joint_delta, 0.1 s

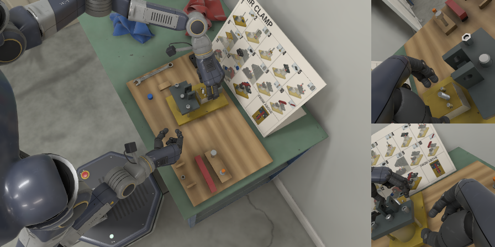R joints -18 -39 0 121 -12 -14 85, 373 -88 139, 50 73 -47, 83 -57 0, 10, tips 15 29 124, 15 64 125, 6 43 74, -10 40 66, -21 39 59. L joints 15 72 -95 47 117 -59 -75, 564 14 94, 1 -1 -100, 6 100 -1, 56, tips 15 -11 124, 24 -82 125, 7 -82 125, -10 -40 66, -21 -39 60. Torso joints 696. Base. Camera 267 -411 1049, 16 33 -93, 88 -48 -2

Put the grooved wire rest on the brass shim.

R500500499501500499500501t500501500i500500500m500500500r500500499l500500500 L540520489555488530574501t500500500i500500500m500500500r500500500l500500500 B500500500
